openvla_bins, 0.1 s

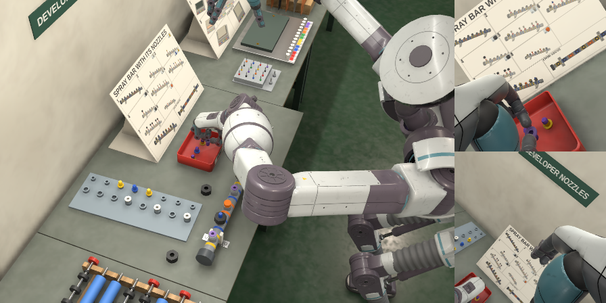R 28 -387 1582, -4 68 73, -99 -10 4, 119, tips 21 -14 152, 30 130 154, 6 130 155. L -69 -33 1855, -10 66 75, 93 33 -16, 5, tips 24 -40 133, 27 -74 136, 9 -56 79. Base. Camera 1398, 4 -68 -73

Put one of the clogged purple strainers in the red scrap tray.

128 128 128 128 128 128 255 128 128 128 128 128 128 128 128 128 127 128 129 128 128 128 3 127 130 129 127 126 129 128 128 128 128 128 128
